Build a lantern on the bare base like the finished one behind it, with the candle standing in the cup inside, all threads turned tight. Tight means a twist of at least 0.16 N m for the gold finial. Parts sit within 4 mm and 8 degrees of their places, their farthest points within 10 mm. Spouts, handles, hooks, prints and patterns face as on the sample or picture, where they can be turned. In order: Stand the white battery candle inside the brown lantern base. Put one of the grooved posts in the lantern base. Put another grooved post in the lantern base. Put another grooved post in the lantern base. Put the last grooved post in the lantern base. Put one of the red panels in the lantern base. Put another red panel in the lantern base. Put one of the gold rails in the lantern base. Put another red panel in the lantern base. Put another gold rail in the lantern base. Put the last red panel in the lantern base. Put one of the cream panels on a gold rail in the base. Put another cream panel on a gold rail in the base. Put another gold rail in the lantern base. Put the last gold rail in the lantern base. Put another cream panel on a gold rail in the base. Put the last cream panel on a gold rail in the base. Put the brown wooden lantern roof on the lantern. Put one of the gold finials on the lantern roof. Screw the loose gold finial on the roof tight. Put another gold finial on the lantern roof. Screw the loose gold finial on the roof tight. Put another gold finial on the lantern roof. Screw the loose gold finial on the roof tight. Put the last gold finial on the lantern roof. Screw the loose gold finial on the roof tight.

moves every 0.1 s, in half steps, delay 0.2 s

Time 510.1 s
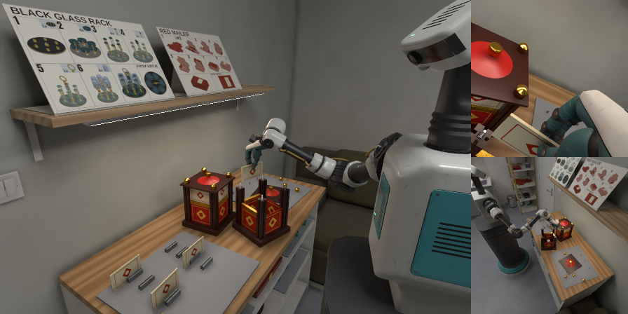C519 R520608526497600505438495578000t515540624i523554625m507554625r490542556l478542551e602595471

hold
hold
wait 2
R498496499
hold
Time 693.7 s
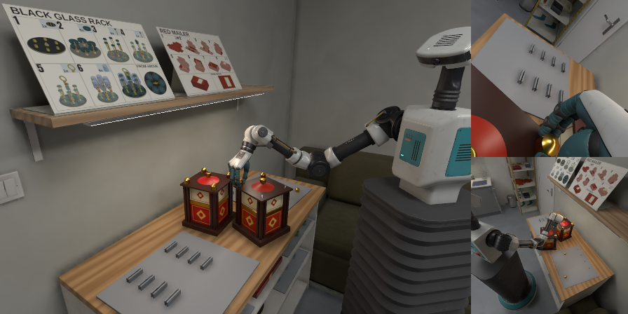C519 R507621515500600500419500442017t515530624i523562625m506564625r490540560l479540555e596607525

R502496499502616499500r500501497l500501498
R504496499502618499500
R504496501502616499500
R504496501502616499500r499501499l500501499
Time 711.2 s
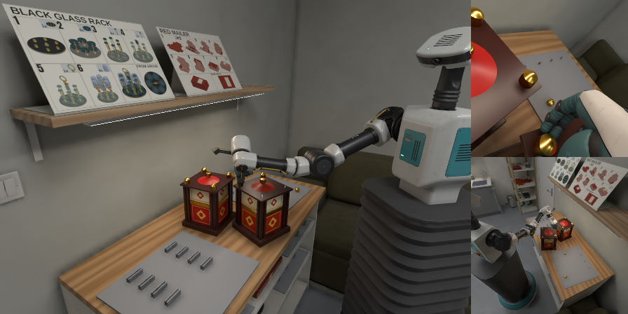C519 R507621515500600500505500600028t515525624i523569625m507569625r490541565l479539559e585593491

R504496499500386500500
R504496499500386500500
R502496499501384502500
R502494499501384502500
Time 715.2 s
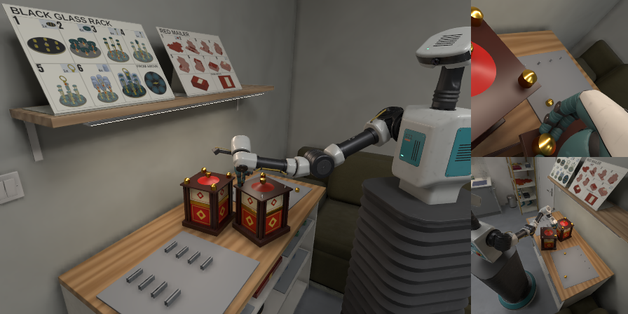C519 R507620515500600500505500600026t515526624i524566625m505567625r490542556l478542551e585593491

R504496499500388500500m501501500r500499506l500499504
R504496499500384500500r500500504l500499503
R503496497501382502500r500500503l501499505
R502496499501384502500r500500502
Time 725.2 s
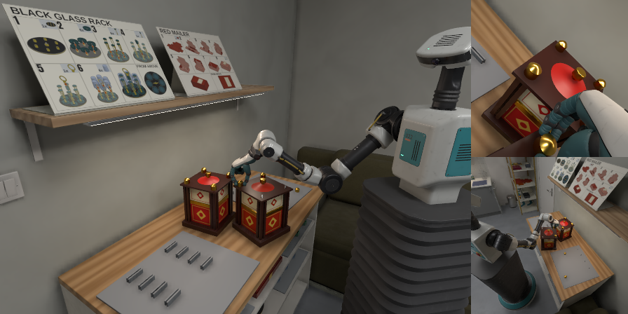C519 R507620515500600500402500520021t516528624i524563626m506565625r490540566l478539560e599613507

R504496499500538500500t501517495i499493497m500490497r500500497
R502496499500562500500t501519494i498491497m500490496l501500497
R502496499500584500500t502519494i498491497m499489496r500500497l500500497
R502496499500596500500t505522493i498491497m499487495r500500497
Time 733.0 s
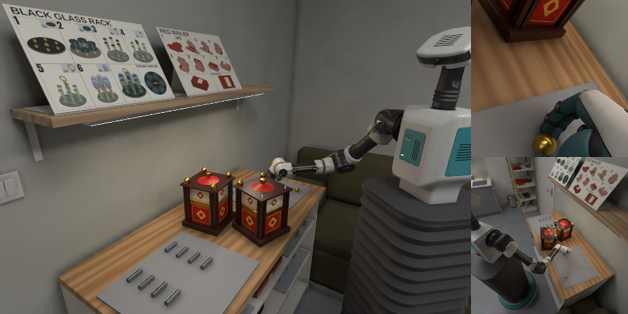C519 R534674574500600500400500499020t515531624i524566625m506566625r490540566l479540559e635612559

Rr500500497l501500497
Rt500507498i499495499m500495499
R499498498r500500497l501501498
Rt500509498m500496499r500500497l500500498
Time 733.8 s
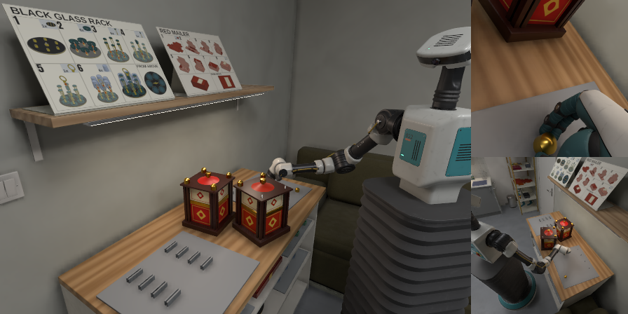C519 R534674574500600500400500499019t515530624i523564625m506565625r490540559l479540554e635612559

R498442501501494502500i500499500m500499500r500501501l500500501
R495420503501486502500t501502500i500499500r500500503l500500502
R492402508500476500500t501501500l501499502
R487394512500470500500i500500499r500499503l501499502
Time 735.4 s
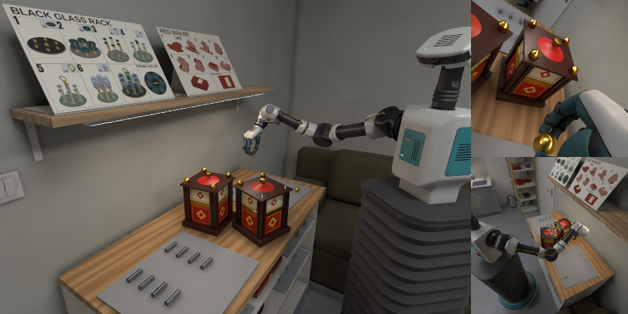C519 R522606585498600499422498438019t515530624i524565625m507565625r490541559l479540554e609580569

Rm500499500r500500502l500499501
R504494499t500501500i499500500r500500503l500499503
Rt501504499i500499500m500498499
Rt501506499i500498500m499497499l501500500
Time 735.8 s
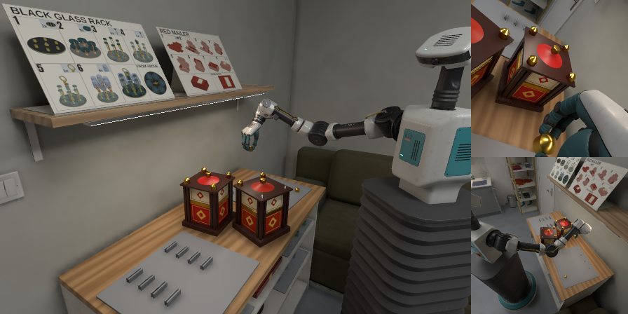C519 R521603586498600499424498436020t515529624i524565625m507565625r490541560l478540554e606578568

Rr500500499
Rt500505499r500500498l500501498
R505496497500498500500t500503499
Rt500502500m500498499
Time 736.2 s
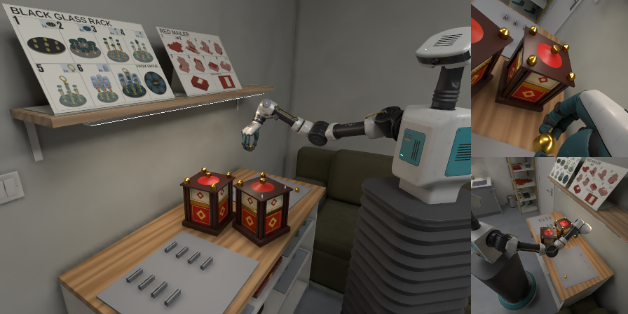C519 R521603586498600499423498436019t516531624i524565625m506565625r490541560l479540554e606578568

Rt500501500i499499500r500500501l501499501
Rm501499500r500500502l501499502
Rt500501500r500499503l501499503
hold
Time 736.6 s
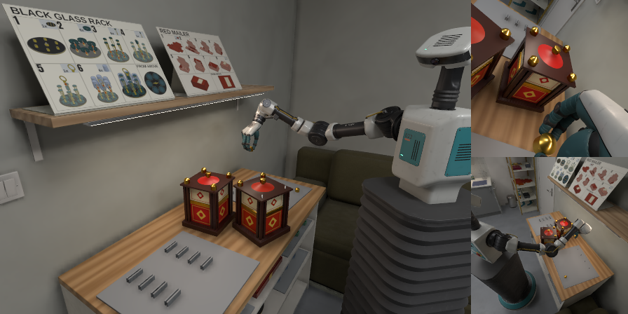C519 R521603586498600499424498435020t516529624i523565626m506565625r490541560l479540555e606578568

Ri501500500r500500502l500500502 B500500501
Rr500500502 B496503508
Rm500500499l500500501 B489508520
B480513535
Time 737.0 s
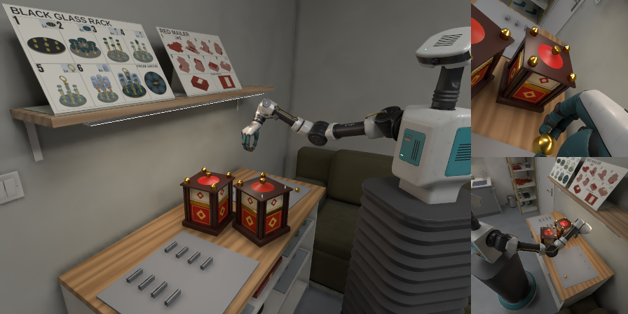C519 R520604583499600499425498434021t515529625i524565626m507565626r490541563l479540557e606578567

Rt500501500i499500500r500500501l500500501 B472517548
B466521558
B462524566
B459525571
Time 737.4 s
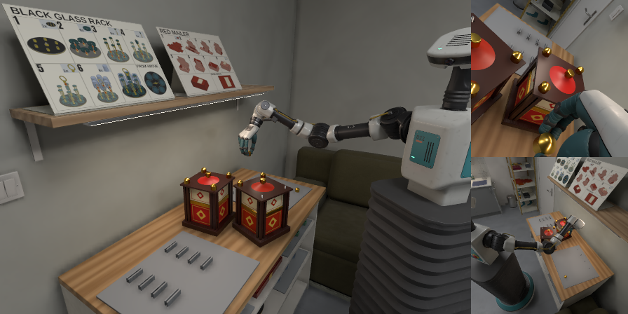C519 R518603559499600499434498425021t515529625i524565626m507566625r490541564l479540558e605578554

B457525574
B459524571
B462523567
B466521560
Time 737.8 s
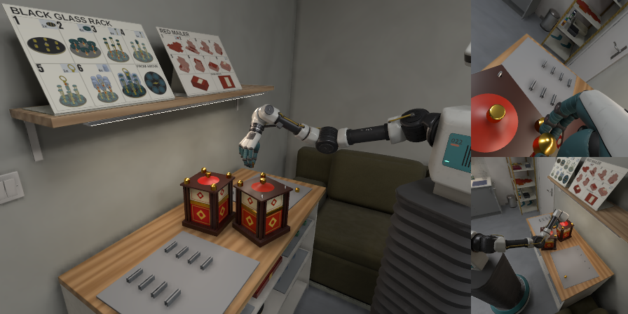C519 R521603518499600499452498412021t515529625i523565626m507566625r490541565l478540558e606578531

B472517549
B479513537
B488508522
B495503509
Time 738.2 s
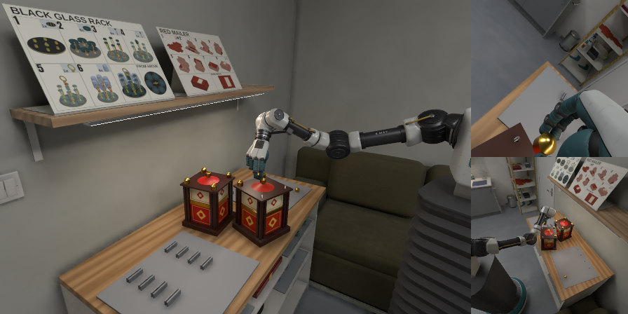C519 R528603490499600499466498406021t515529625i523565626m507566625r490541565l478540558e609578516

hold
hold
hold
R509492495
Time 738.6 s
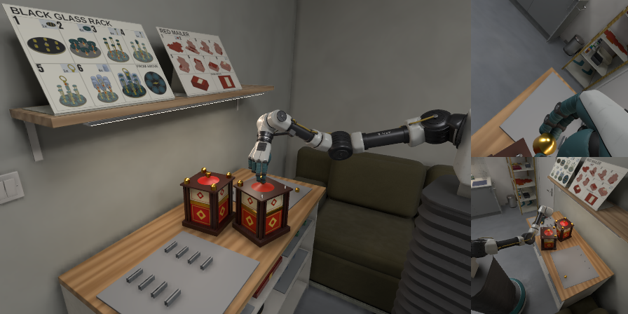C519 R528604488499600498467498406021t515529625i523565626m507566625r490541565l478540558e610578514

hold
hold
hold
hold
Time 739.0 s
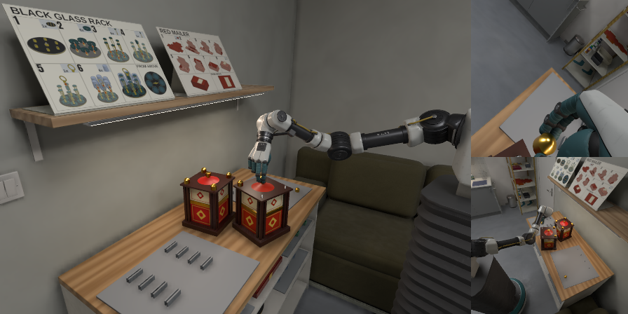C519 R528603487499600499467498406021t515529625i523565626m507566625r490541565l478540558e610578515

hold
hold
R506506500
R507518502
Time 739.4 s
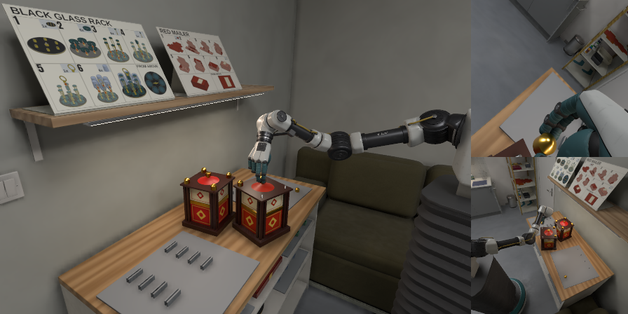C519 R528603487499600499467498406021t515529625i523565626m507566625r490541565l478540558e610578515

R507540504
R507554504
R505552505
R505536503
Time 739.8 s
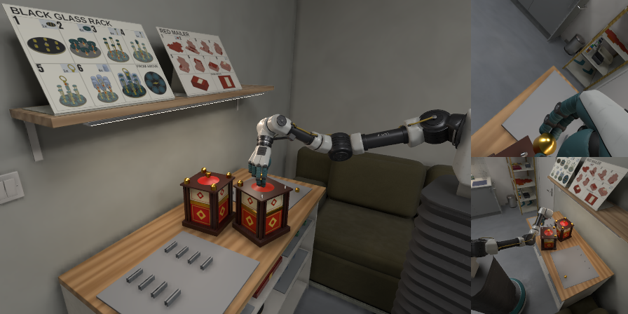C519 R529611488499600499467498406021t515529625i523565626m507566625r490541565l478540558e612581516

R504516499
hold
R506496498
hold
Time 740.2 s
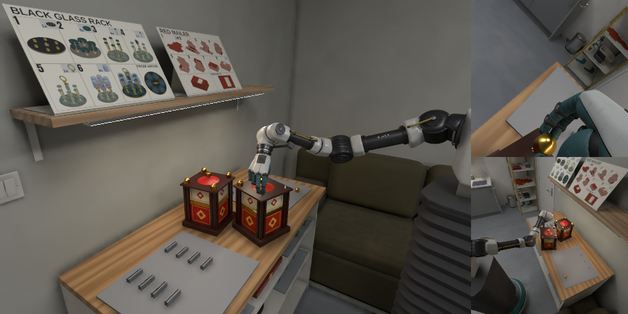C519 R529616488499600499467498406021t515529625i523565626m507566625r490541565l478540558e613582517

hold
R501500502499502490500t500506498i500498499m500498500
R498504501497502482500t501511496i500495498m499496499r500500498l500500499
R501506496498500484500t501517495i499492498m499493498r500500497l501500498
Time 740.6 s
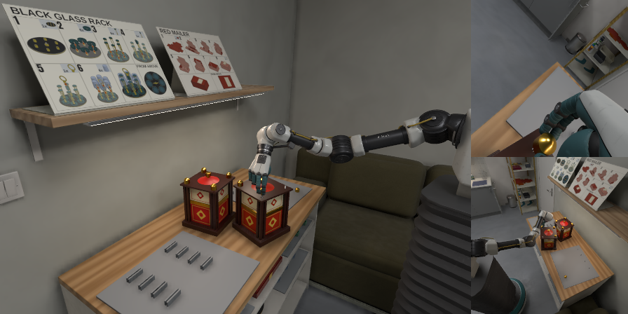C519 R529616489501600499467499406021t515529625i523565626m507565625r490541565l478540558e612582515

R503506495t501516495i499492498m499492497
R506504498r500500497l501501498
R506504500m500491497l500500498
Rr499500497l500500498
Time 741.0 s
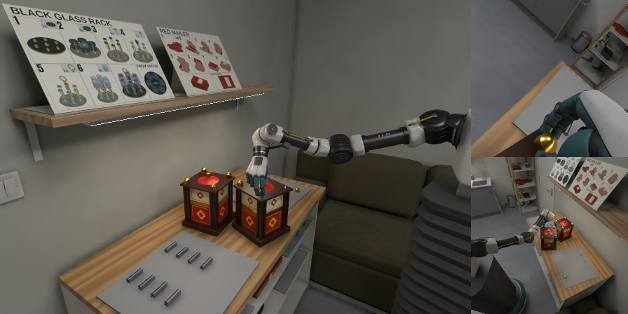C519 R528618488508600497467500406017t515532624i524564625m506565625r490541561l479540556e609579509

Rl500500498
Rr500501497l500501498
hold
Rr500501498l500501498
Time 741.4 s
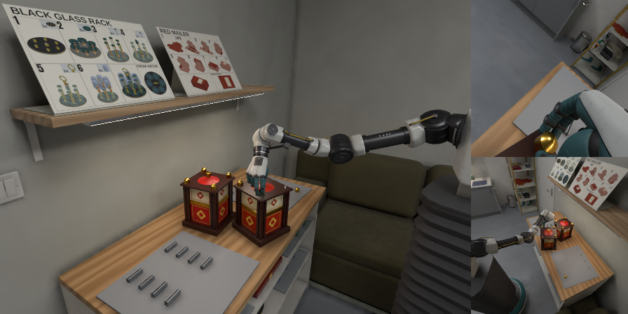C519 R528618488508600497467500406017t515532624i524564625m506565625r490541558l478540553e609579509

R506500500
R506496500
R506494500r500501499l500501499
R506490500
R506488500
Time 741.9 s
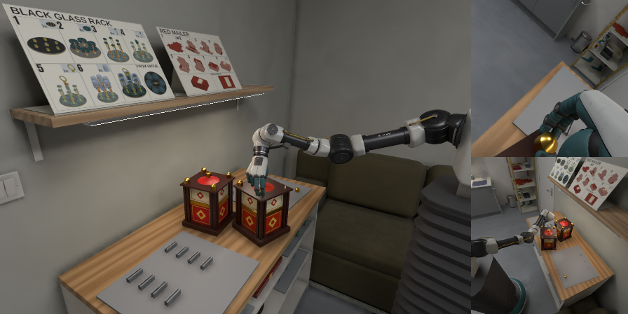C519 R528618488508600497467500406017t515532624i524564625m506565625r490542556l478541552e609579509

hold
hold
hold
R507496502494500510500
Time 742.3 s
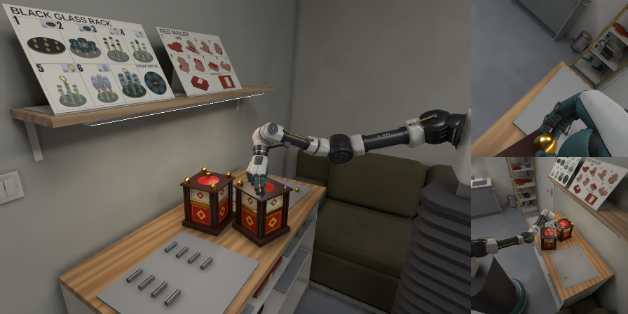C519 R528617488508600498467500406017t515532624i524564625m506565625r490542556l478542551e609579509

R509498504493500519500
R511500503494500516500
R510502499
R505504497
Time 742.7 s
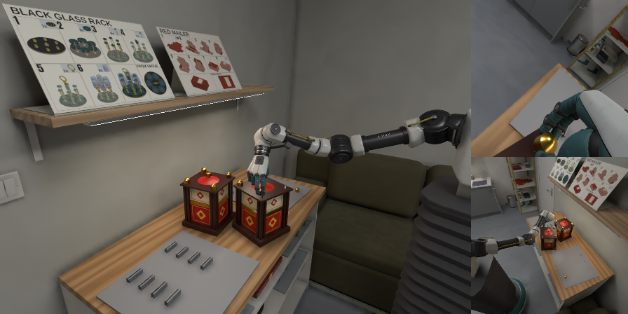C519 R529617489501600495467495406017t515532624i524564625m506565625r490542556l478542551e613582518

R503504497
hold
R504500499
hold
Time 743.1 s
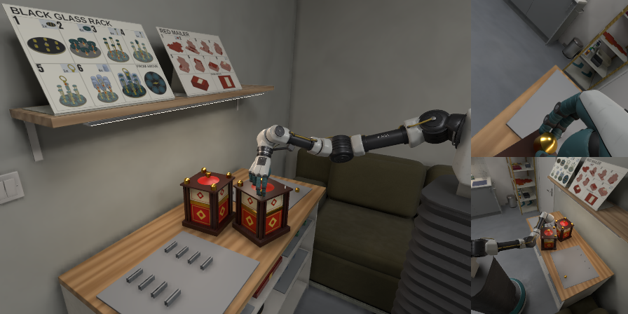C519 R529619488499600494467494406017t515532624i524564625m506565625r490542556l478542551e614583518

hold
hold
R504500499506500500500
R503504497512500499500
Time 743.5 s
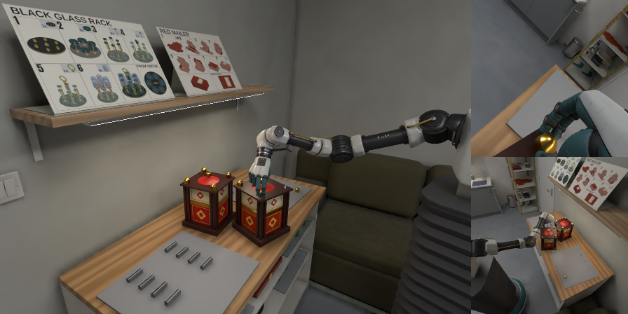C519 R529619488499600494467494406017t515532624i524564625m506565625r490542556l478542551e614583518

R505504497
hold
hold
R504498499502512499500t502514496r499501500
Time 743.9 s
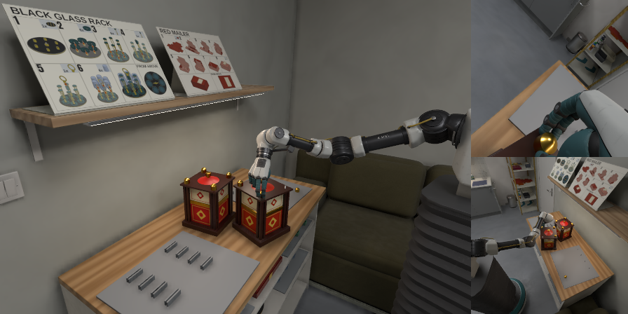C519 R529620488500600499467499406017t515532624i524564625m506565625r490542556l478542551e613584516

R504498499502528499500
R504498501502552499500
R504498501500570500500t502513496i499494498
R504498501500582500500m500492497
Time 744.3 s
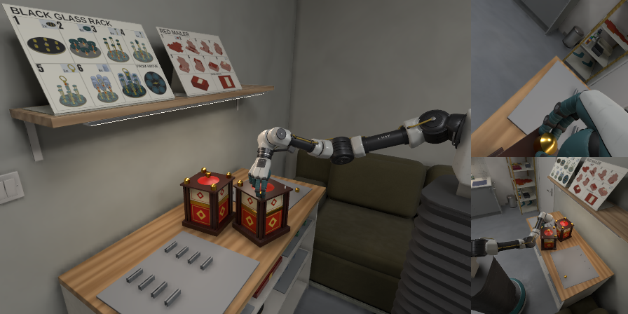C519 R529620488500600500456500410017t515531624i524563625m506564625r490543556l478542551e616585522

R504498501500584500500
R504498499501586502500
R504498499501594502500
R504500499500602500500
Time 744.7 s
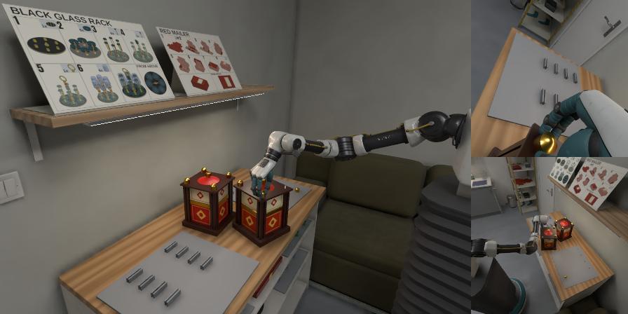C519 R529620488500600500416500446017t516532624i524564625m506565625r489543556l478542551e623587530

R502498501500610500500
R502498501502618499500
R502498501502620499500
R502498501502620499500
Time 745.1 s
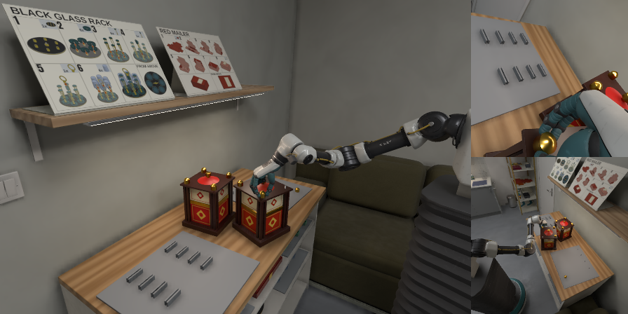C519 R529620488500600499401500512017t517531624i524564625m507564625r489543556l478542551e623601514

R505498503502616499500
R505498503504616499500t500513496i499495499m500494497
R505498503504606499500
R505498503504592499500
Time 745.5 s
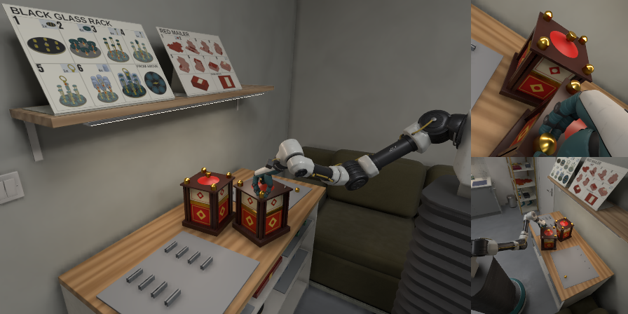C519 R529620488499600499440501580017t517530624i524563625m506563625r489543556l478542551e616600486

R507498504502574499500t500508498i499498499m499497499
R507498504502554499500t500501500i500500499m500499500
R507498502500528500500t500498500i500502500m500502500
R506498500500500500500t500497500i500504500m500504500
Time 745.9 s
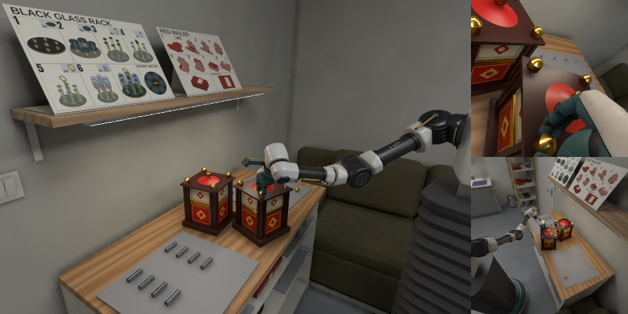C519 R529620488500600500495500600018t517529624i524563625m506563624r489543556l478542551e609585473

R504498499500470500500
R502496499500444500500
R502496499500426500500
R504496499500410500500
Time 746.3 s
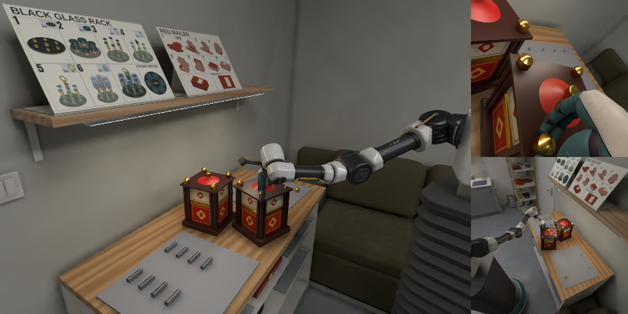C519 R529620488500600501484499599026t517526624i524567624m506567624r489543556l478542551e611591476

R504496501500398500500r500498502l500499502
R504494501500388500500t499499500i500501501m500501501r500499504
R502494499498384501500i500502501r501497504l501498505
R501494498498384501500m500501501r500499506l501499503
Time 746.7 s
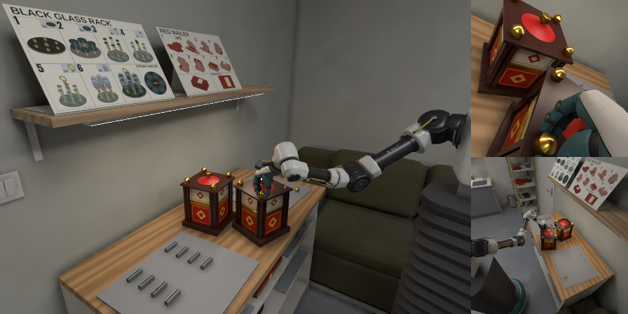C519 R529621488500600501433499574026t517526624i524567625m506567624r490542557l478542552e619603495

R503496497498384501500t499500500m500501500r500500504l501498505
R503494497498386501500r500500504
R504494499498390499500
R502492499498398499500r500500502l500500502
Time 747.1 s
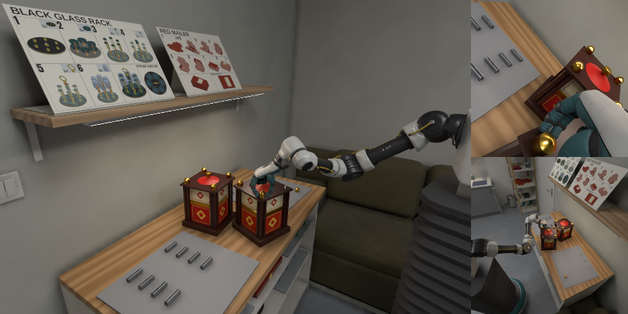C519 R529621488500600501400500504028t515525624i524569625m506568625r490541563l478539557e624597522

R500494500496408501500
R498494501496414501500t500505500i500495500m500498500r500500501
R498494501498416501500m499500500
R502494499498418501500t500505500i500495500m500501500
